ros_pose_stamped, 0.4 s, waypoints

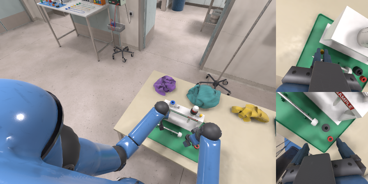R 482 -111 117, 19 5 -98, 76 -64 11, 94. L 561 116 72, 33 5 -94, 26 -97 4, 13. Base. Camera 99 37 867, 56 30 -77, 47 -88 0
right_pose: {position: {x: 0.4819, y: -0.1108, z: 0.1165}, orientation: {x: 0.901, y: 0.423, z: 0.095, w: 0.016}}
right_gripper: {position: 0.0940}
left_pose: {position: {x: 0.5605, y: 0.1161, z: 0.0717}, orientation: {x: -0.977, y: -0.130, z: -0.168, w: 0.003}}
left_gripper: {position: 0.0125}
base: {forward: 0.0000, left: 0.0000, turn_left: 0.000}

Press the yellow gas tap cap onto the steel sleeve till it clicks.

right_pose: {position: {x: 0.4816, y: -0.1110, z: 0.1169}, orientation: {x: 0.901, y: 0.423, z: 0.096, w: 0.016}}
left_pose: {position: {x: 0.5691, y: 0.0609, z: 0.1614}, orientation: {x: -0.943, y: -0.295, z: -0.155, w: 0.019}}
left_gripper: {position: 0.0000}
base: {forward: 0.0000, left: 0.0001, turn_left: 0.000}
